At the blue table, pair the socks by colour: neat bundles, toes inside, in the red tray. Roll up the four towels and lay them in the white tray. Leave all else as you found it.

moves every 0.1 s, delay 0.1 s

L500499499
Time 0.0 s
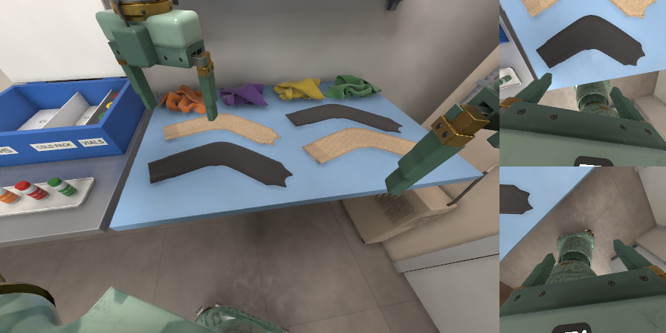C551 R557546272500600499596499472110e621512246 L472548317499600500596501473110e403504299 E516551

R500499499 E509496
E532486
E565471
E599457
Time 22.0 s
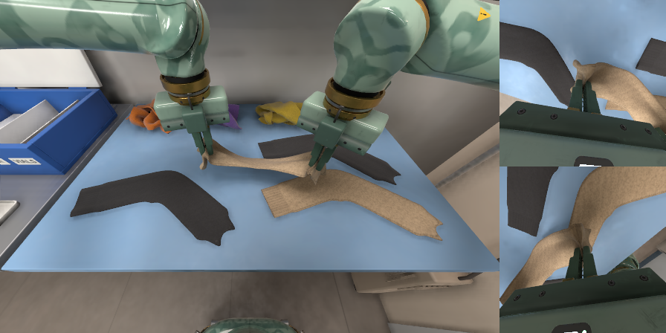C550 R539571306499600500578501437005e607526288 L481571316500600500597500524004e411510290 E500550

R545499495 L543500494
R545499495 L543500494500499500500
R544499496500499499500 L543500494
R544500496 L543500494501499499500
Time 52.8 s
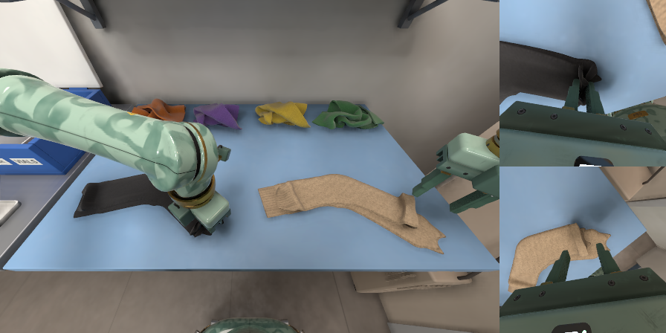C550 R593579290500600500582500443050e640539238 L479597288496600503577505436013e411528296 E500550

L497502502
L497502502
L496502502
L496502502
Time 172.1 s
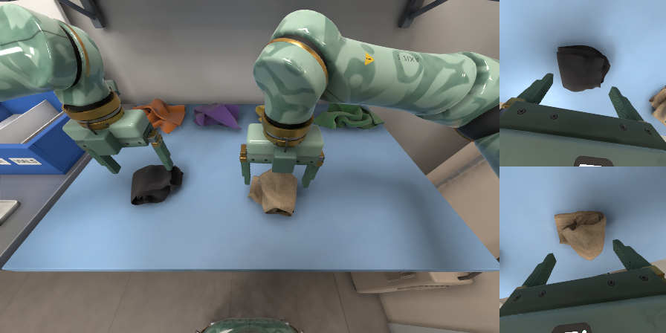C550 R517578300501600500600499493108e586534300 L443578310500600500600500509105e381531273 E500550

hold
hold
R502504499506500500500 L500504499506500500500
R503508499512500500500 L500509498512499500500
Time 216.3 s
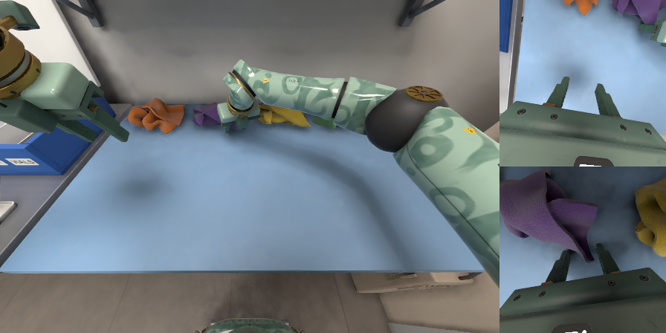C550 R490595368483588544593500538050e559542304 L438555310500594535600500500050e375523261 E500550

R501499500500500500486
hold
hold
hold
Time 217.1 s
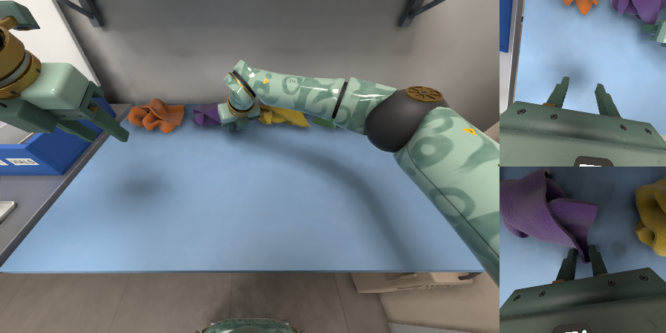C550 R490595368483588544593500538023e560542304 L438556310500594535600500500050e375523261 E500550

hold
R500499499500500500490
hold
hold
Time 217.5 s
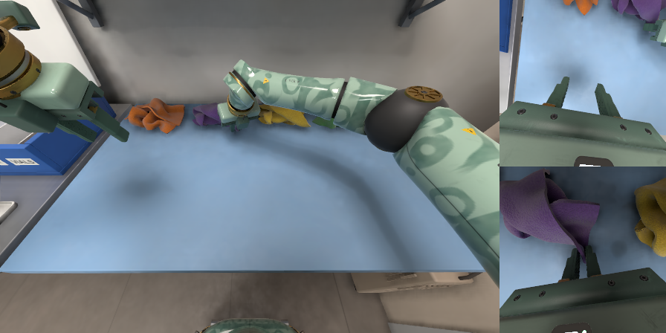C550 R490595368483588544593500538013e559542304 L438556310500594535600500500050e375523261 E500550

hold
R500500500500500500494
R500500500500500500494
hold
R501499499
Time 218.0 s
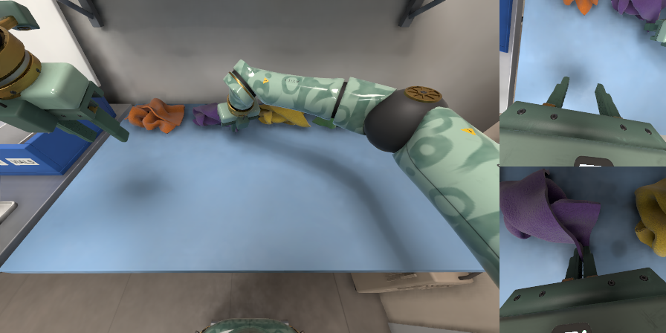C550 R490595368483588544593500538005e559542304 L438556310500594535600500500050e375523261 E500550

hold
hold
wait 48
R500493496
R500487492
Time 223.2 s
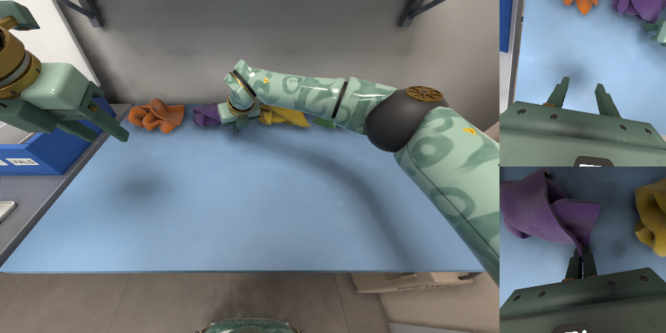C550 R490595368483588544593500538005e560542304 L438556310500594535600500500050e375523261 E500550

R500489493
hold
hold
R500499500
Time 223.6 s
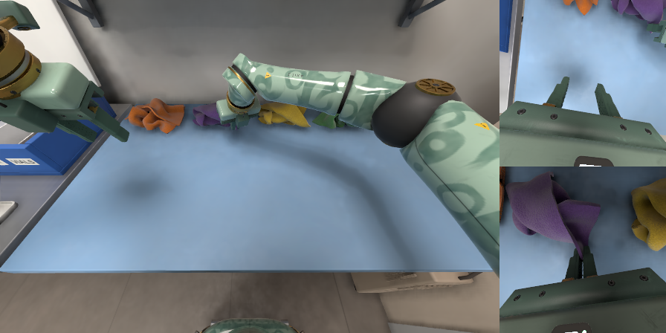C550 R490592366483588544593500538005e561539304 L438556310500594535600500500050e375523261 E500550

hold
hold
hold
R500499495500500500497
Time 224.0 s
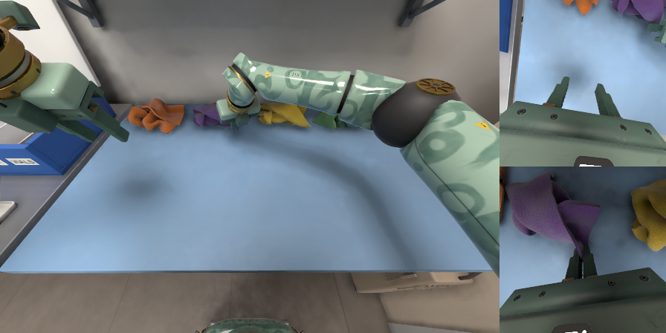C550 R490592366483588544593500538005e561539304 L438556310500594535600500500050e375523261 E500550

R500498491e507502499
R500497488
R500497486
R500496484
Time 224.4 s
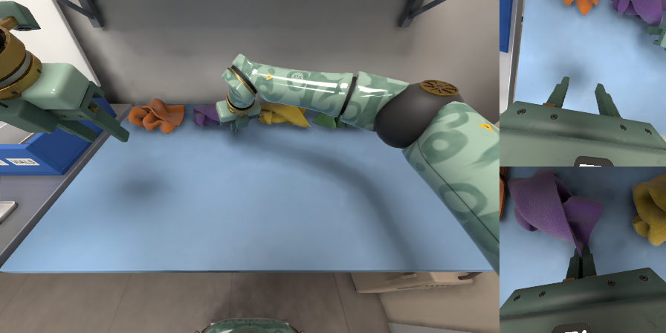C550 R490591363483588544593500538003e563540304 L438556310500594535600500500050e375523261 E500550

R500497484
R501498490
hold
hold
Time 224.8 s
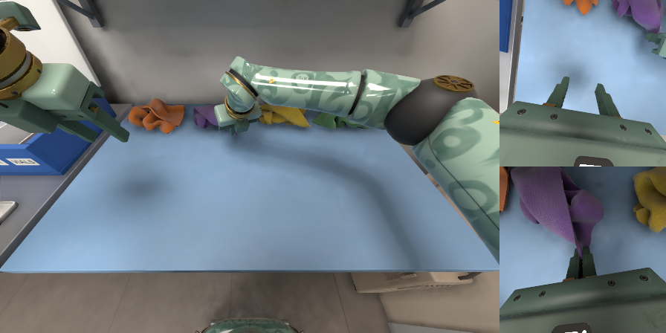C550 R490590358483588544593500538003e565538304 L438556310500594535600500500050e375523261 E500550

hold
R505494482499503500500
R510490465498507500500
R513487457497509499500
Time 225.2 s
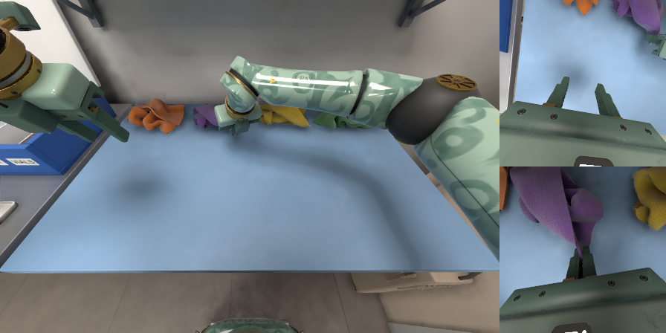C550 R491590357483588543593500537003e567537303 L438556310500594534600500500050e375523261 E500550

R513488457496509499500
R513489457496510499500e511487497
R513487459497510499500e509488497
R511481466497508499500
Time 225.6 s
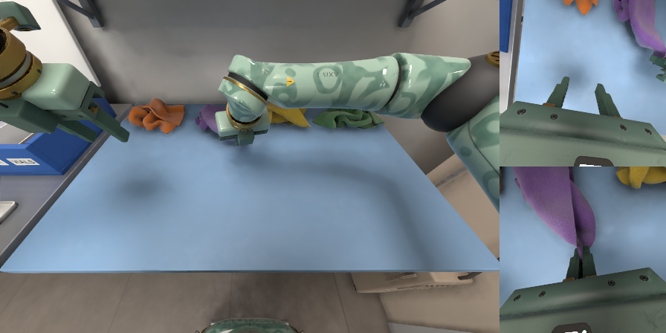C550 R496585340489590542597500525003e573531302 L438556310500594534600500500050e375523261 E500550

R510474474496507499500
R510470479496506500500
R510470479497506500500
R510470479498506500500
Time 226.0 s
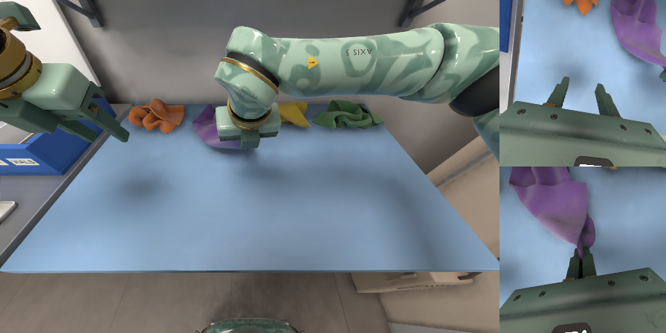C550 R501575326494592539599501513003e576523300 L438556310500594534600500500050e375523261 E500550

R510470479497506499500
R509470479497507499500
R509469481497507500500
R508464488498505500500
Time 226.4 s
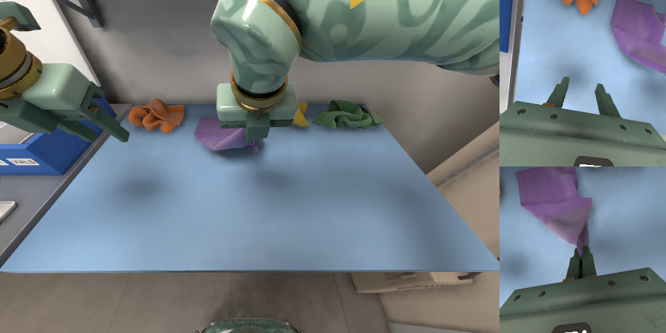C550 R505564318498593536600500506003e578514297 L438556310500594534600500500050e375523261 E500550

R507460496500504501500e503480490
R506457500501504501500
R506457500501504501500
R506457500501504501500
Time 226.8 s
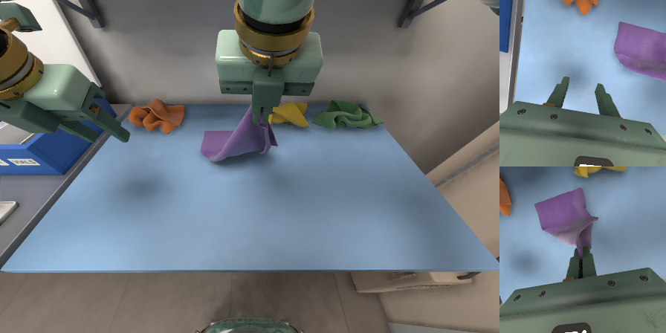C550 R508547315499593535600502498003e580506293 L438556311500594535600500500050e375523261 E500550

R506457501501504502500
R506457500501504502500
R506458500501504501500
R506458500501504501500
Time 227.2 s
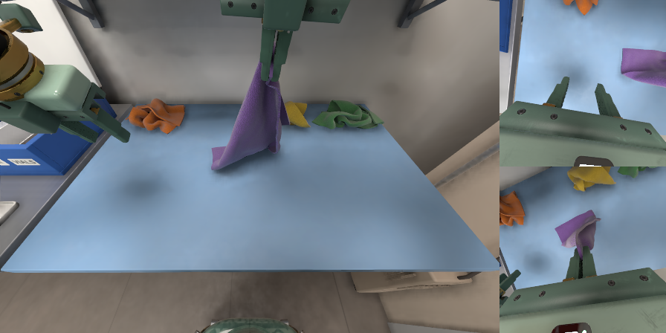C550 R511529315499593536600504492003e580496286 L438556311500594534600500500050e375523261 E500550

R506458501501504501500
R506457501501504501500e494482483
R506460500501503501500
R504475500501502501500
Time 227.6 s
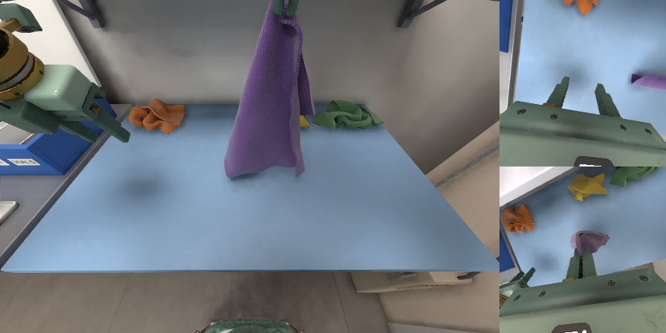C550 R513513316500593537599505487003e578487279 L438556311500594535600500500050e375523261 E500550

hold
R500499500
hold
R500499499
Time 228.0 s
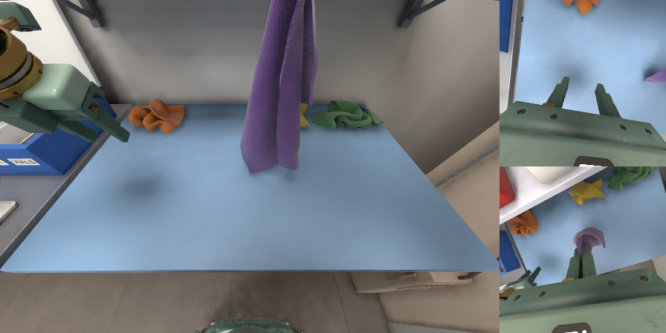C550 R514504316500593538599507485003e577484276 L438556311500594535600500500050e375523261 E500550

hold
hold
hold
hold
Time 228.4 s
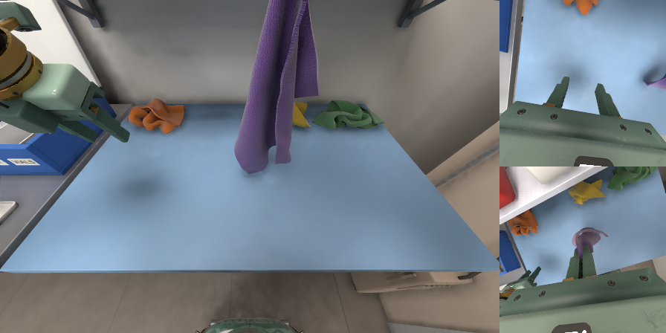C550 R514504316500593538599507485003e577484276 L438556311500594535600500500050e375523261 E500550

hold
hold
hold
hold
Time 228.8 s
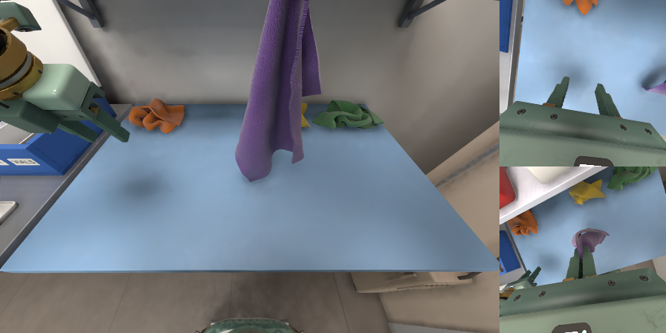C550 R514504316500593538599507485003e577484276 L438556311500594535600500500050e375523261 E500550

hold
hold
hold
hold
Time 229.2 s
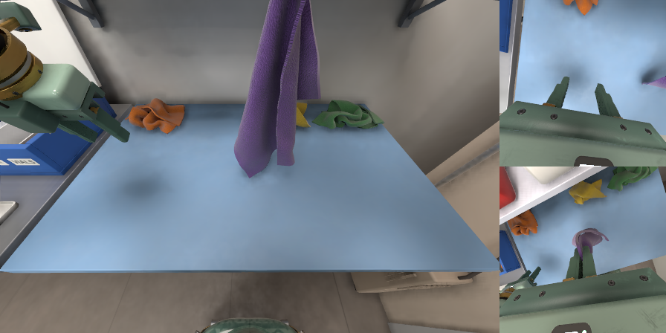C550 R514504316500593538599507485003e577484276 L438556311500594535600500500050e375523261 E500550

hold
hold
hold
hold
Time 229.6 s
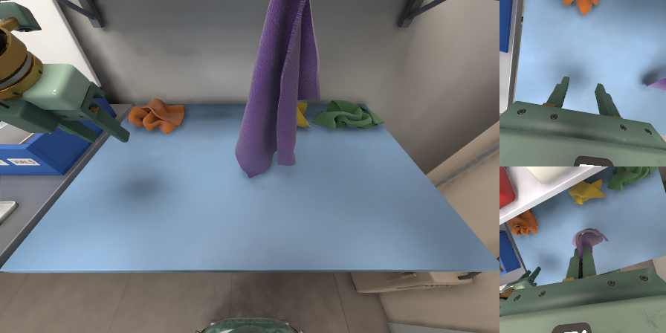C550 R514504316500593538599507485003e577484276 L438556311500594535600500500050e375523261 E500550

hold
hold
hold
hold
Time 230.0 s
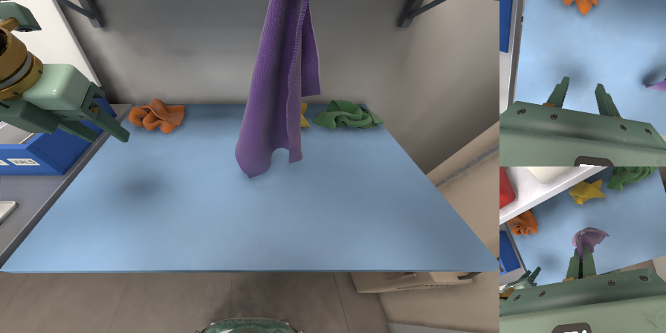C550 R514504316500593538599507485003e577484276 L438556311500594535600500500050e375523261 E500550

hold
hold
hold
hold
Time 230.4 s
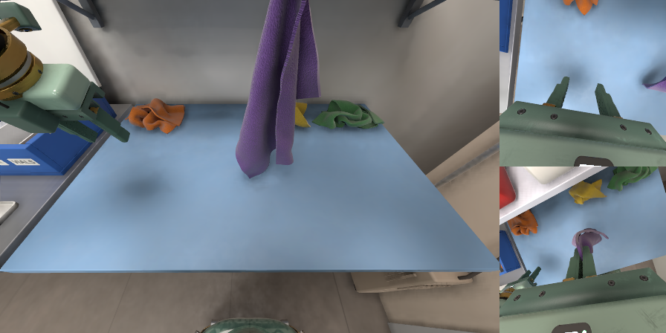C550 R514504316500593538599507485003e577484276 L438556311500594535600500500050e375523261 E500550

hold
hold
hold
hold
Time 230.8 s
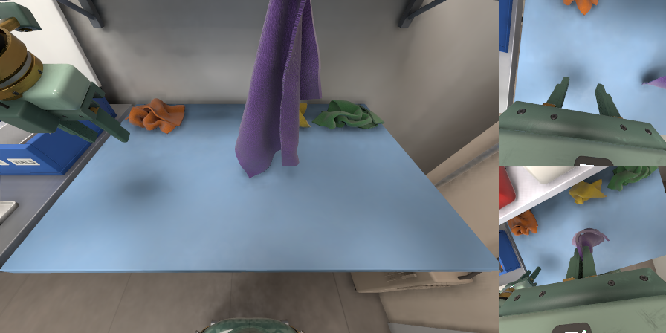C550 R514504316500593538599507485003e577484276 L438556311500594535600500500050e375523261 E500550

hold
hold
hold
hold
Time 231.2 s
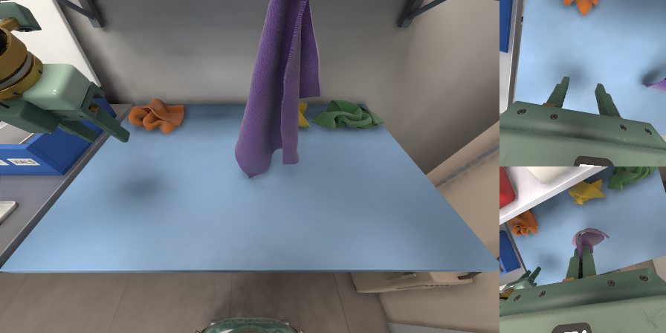C550 R514504316500593538599507485003e577484276 L438556311500594535600500500050e375523261 E500550

hold
hold
hold
hold
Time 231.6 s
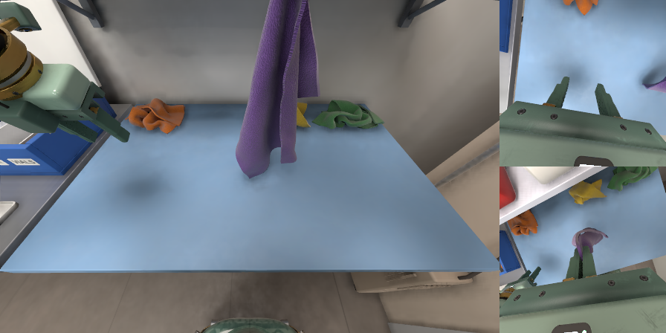C550 R514504316500593538599507485003e577484276 L438556311500594535600500500050e375523261 E500550

hold
hold
hold
hold
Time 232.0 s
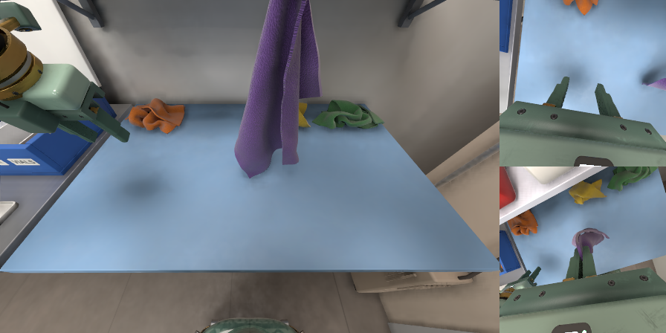C550 R514504316500593538599507485003e577484276 L438556311500594535600500500050e375523261 E500550

hold
hold
hold
hold
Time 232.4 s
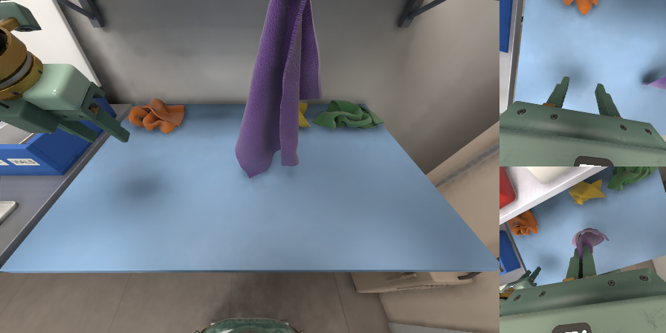C550 R514504316500593538599507485003e577484276 L438556311500594535600500500050e375523261 E500550

hold
hold
hold
hold
